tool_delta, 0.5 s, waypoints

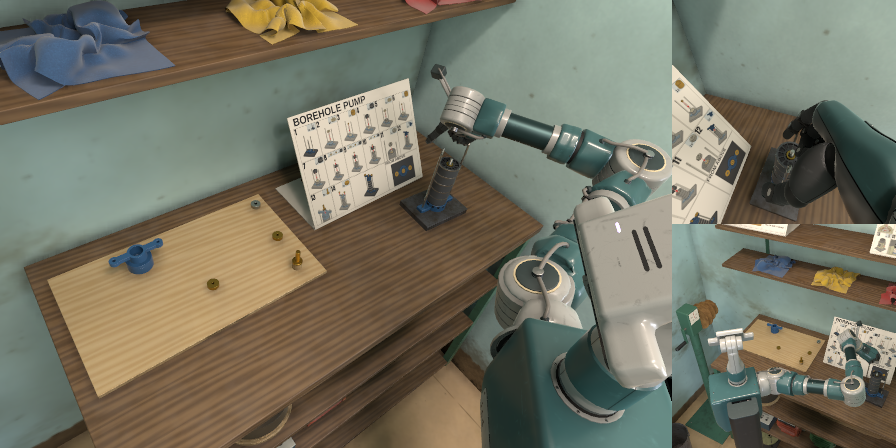R 335 617 915, -25 88 41, 84 -2 55, 40, tips 15 9 125, 15 84 126, 6 43 74, -10 40 66, -21 39 59. Base. Camera 886, 8 72 69, 99 -12 0

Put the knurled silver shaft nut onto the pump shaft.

R506492500500496500500t500500500i500500500m500500500r500500500l500500500 B500500500
